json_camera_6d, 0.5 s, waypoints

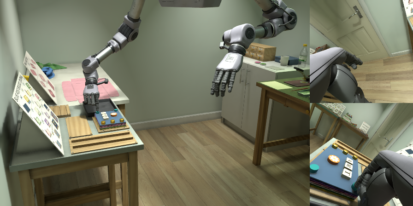R -302 33 1539, 11 99 1, 13 -1 -99, 0, tips 22 45 81, 20 48 125, 5 44 75, -11 40 66, -27 37 60. L 259 -54 1136, 0 94 33, 64 -26 72, 96, tips 15 12 123, 26 -105 124, 5 -106 125, -16 -106 122, -40 -102 103. Base. Camera 595, 0 -94 -33
{"right": {"position": [-0.302, 0.033, 1.539], "rotation": [0.985, -0.107, 0.133, 0.133, -0.008, -0.991], "gripper": 0.000, "thumb": [0.022, 0.045, 0.081], "index": [0.020, 0.048, 0.125], "middle": [0.005, 0.044, 0.075], "ring": [-0.011, 0.040, 0.066], "little": [-0.027, 0.037, 0.060]}, "left": {"position": [0.259, -0.054, 1.136], "rotation": [-0.768, -0.214, 0.604, 0.641, -0.257, 0.724], "gripper": 0.096, "thumb": [0.015, 0.012, 0.123], "index": [0.026, -0.105, 0.124], "middle": [0.005, -0.106, 0.125], "ring": [-0.016, -0.106, 0.122], "little": [-0.040, -0.102, 0.103]}, "base": [0.000, 0.000, 0.000]}

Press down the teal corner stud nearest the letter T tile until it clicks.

{"right": {"position": [-0.300, 0.044, 1.546], "rotation": [0.985, -0.116, 0.130, 0.130, -0.001, -0.991], "gripper": 0.000, "thumb": [0.022, 0.045, 0.081], "index": [0.021, 0.046, 0.124], "middle": [0.005, 0.044, 0.074], "ring": [-0.011, 0.040, 0.067], "little": [-0.027, 0.037, 0.060]}, "left": {"position": [0.259, -0.054, 1.135], "rotation": [-0.768, -0.214, 0.604, 0.641, -0.256, 0.723], "gripper": 0.096, "thumb": [0.015, 0.012, 0.123], "index": [0.026, -0.105, 0.124], "middle": [0.005, -0.106, 0.125], "ring": [-0.016, -0.106, 0.122], "little": [-0.040, -0.102, 0.103]}, "base": [0.000, 0.000, 0.000]}
